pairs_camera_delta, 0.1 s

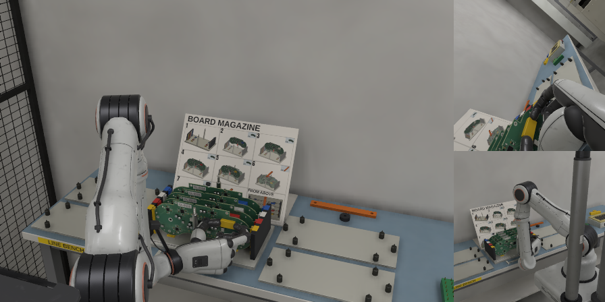R 7 199 1432, 37 -41 84, 93 17 -33, 20, tips 23 37 154, 24 94 156, 9 64 89, -15 61 79, -31 59 72. Base. Camera 920, -1 -89 -45

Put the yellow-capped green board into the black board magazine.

position x=+0 y=+0 z=+0 rotation rx=-0.1 ry=+0.0 rz=+0.0 grip=-15 thumb thumb_x=+1 thumb_y=+7 thumb_z=-2 index index_x=+1 index_y=-7 index_z=-2 middle middle_x=+0 middle_y=+0 middle_z=+0 ring ring_x=+0 ring_y=+1 ring_z=+0 little little_x=+1 little_y=+0 little_z=+0 | base forward=+0 left=+0 turn_left=+0.0
